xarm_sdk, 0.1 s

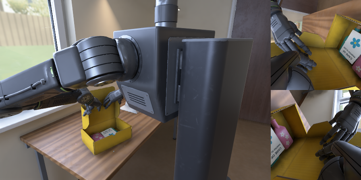R 491 -76 192, 59 -9 -80, 15 99 -1, 80, tips 11 -8 104, 17 85 105, 3 84 105, -11 80 102, -23 81 89. L 494 58 192, 59 8 -80, -11 99 2, 79, tips 15 6 104, 17 -85 105, 3 -86 105, -11 -86 102, -24 -85 87. Base. Camera -259 385 552, 73 -62 -29, -65 -76 -1
right.set_servo_cartesian([491.5, -75.9, 191.5, -179.4, 36.5, 172.0])
right.set_gripper_position(846)
right.move_thumb(10.7, -7.9, 103.9)
right.move_index(17.3, 85.5, 105.4)
right.move_middle(3.4, 84.4, 105.5)
right.move_ring(-10.5, 80.3, 101.8)
right.move_little(-22.9, 80.8, 89.3)
left.set_servo_cartesian([493.8, 58.4, 191.5, 178.9, 36.6, -174.6])
left.set_gripper_position(835)
left.move_thumb(15.1, 6.3, 104.2)
left.move_index(17.5, -85.4, 105.5)
left.move_middle(3.4, -85.7, 105.1)
left.move_ring(-11.4, -86.2, 102.5)
left.move_little(-24.2, -85.1, 87.0)
base.move(0.0, 0.0, 0.0)

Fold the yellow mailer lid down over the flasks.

right.set_servo_cartesian([467.0, -70.7, 177.5, -179.8, 45.6, 174.2])
right.set_gripper_position(828)
right.move_thumb(12.4, -5.2, 104.7)
right.move_index(17.4, 85.0, 105.4)
right.move_middle(3.4, 84.6, 105.5)
right.move_ring(-10.2, 81.1, 102.2)
right.move_little(-23.7, 80.7, 89.5)
left.set_servo_cartesian([470.8, 58.4, 176.4, 179.6, 45.2, -176.1])
left.set_gripper_position(809)
left.move_thumb(16.5, 3.1, 104.1)
left.move_index(17.7, -85.8, 105.4)
left.move_middle(3.6, -86.4, 105.6)
left.move_ring(-10.4, -86.1, 101.7)
left.move_little(-24.7, -85.5, 86.7)
base.move(0.0, 0.1, 0.0)
